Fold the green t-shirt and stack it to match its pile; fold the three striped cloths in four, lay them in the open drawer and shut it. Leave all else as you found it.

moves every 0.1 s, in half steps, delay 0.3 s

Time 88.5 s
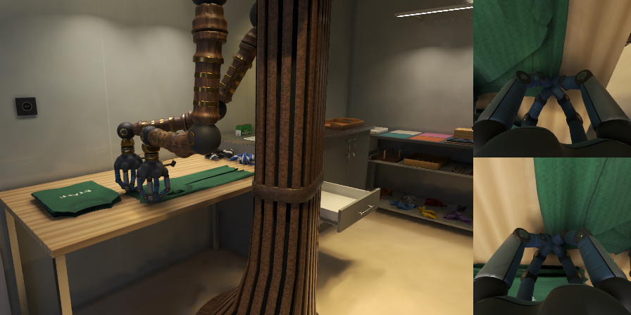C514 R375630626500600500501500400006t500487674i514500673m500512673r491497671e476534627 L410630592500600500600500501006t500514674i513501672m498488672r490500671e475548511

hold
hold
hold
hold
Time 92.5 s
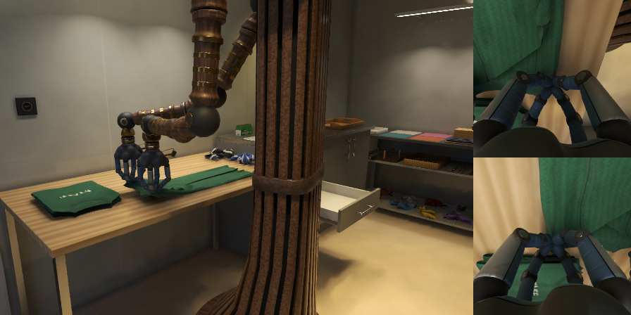C514 R376618627500600500501500400006t500487674i514500673m500512673r491497671e476519627 L411618593500600500600500502006t500514674i513501673m498488672r490499671e474533511

hold
hold
hold
hold
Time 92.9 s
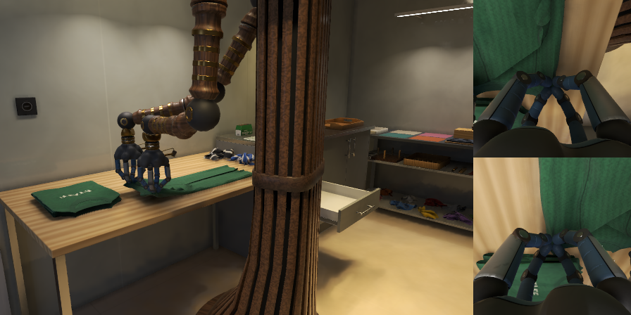C514 R376618627500600500501500400006t500487674i514500673m500512673r491497671e475515627 L412618593500600500600500501006t500514674i513501673m498488672r490499671e474529512

hold
hold
hold
R512478511499500502500 L512478511502500501500
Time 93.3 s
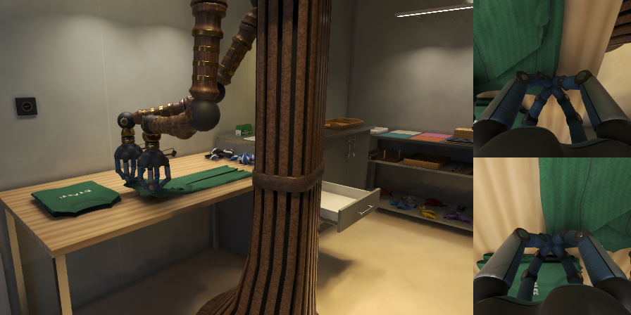C514 R376618627500600500501500400006t500487674i514500673m500512673r491497671e475515627 L412618593500600500600500502006t500514674i513501673m498488672r490499671e474529512

R522458521498500503500 L522458521502500504500
R528452522496500502500 L527452524502500504500
R530454524496500502500 L527454521503500502500
R526454526496500502500 L524456522503500502500
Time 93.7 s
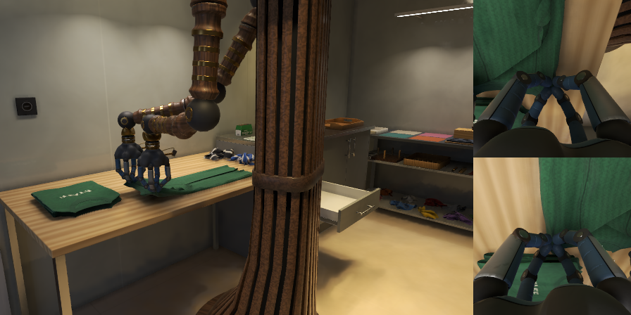C514 R376616628499600500501500400006t500487674i514500673m500512673r491497671e477516627 L412616594500600501600500502006t500514674i513501673m498488672r490499671e474529511

R525456523496500502500 L524456522503500502500
R525454523498500503500 L524456522503500502500
R525454523498500503500 L525456523502500504500
R525454523496500502500 L525454523502502504500
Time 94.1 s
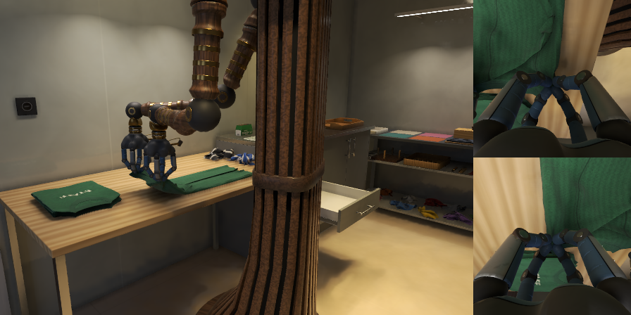C514 R382606633497600497501497400006t500487674i514500673m500512673r491497671e487521629 L418606599497600503600503502006t500514674i513501673m498488672r490499671e475529509

R525454523496500502500 L525454523503502502500
R526458526495500504500 L525458523502500504500
R526460526495500504500 L527460524503500507500
R526462526494500505500 L529460525504500508500
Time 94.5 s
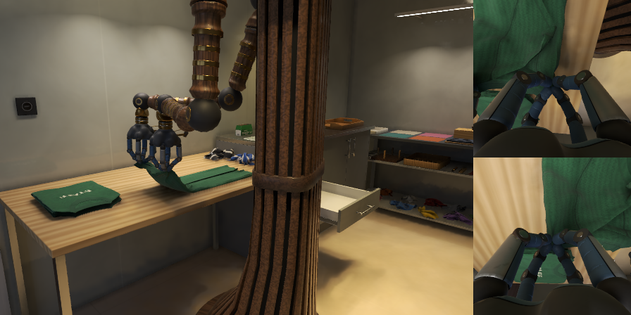C514 R387596639494600495501495400006t500487674i514500673m500512673r491497671e495524629 L423596605494600505600506501006t500514674i513501673m498488672r490499671e475529508

R527460524494500505500 L527460524503500507500
R529462525494500505500 L527460524503500507500
R527460524494500505500 L527460524503500507500
R527462524494500505500 L527462524504500505500
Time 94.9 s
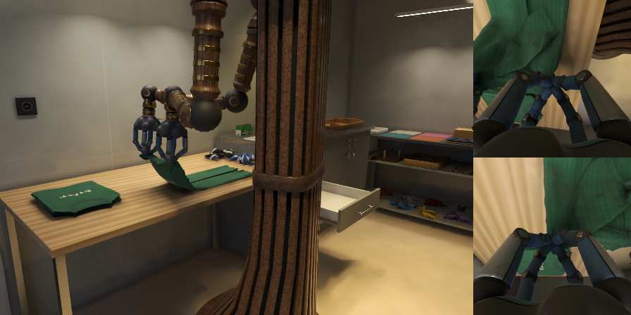C514 R391588644491599491501491400006t500487674i514500673m500512673r491497671e501525630 L427588609490599507600510501006t500514674i513501673m498488672r490499671e475529509

R526460526494500505500 L527462524504500505500
R526462526494500505500 L528462522503500507500
R525464523494498505500 L525462520503500507500
R517476514 L515478513502500504500
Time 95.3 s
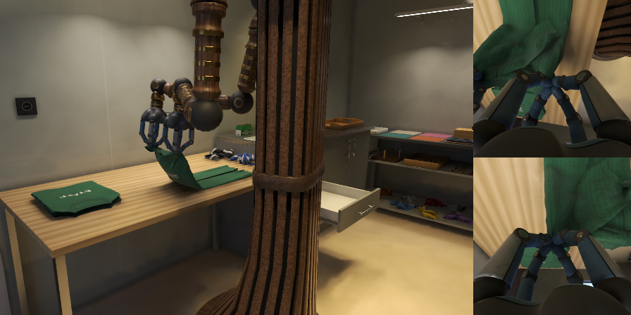C514 R398578650485598486502486401006t500487674i514500673m500512673r491497671e507527631 L433578616485598510599515502006t500514674i513501673m498489672r490499671e476529512

L507492505
hold
hold
hold
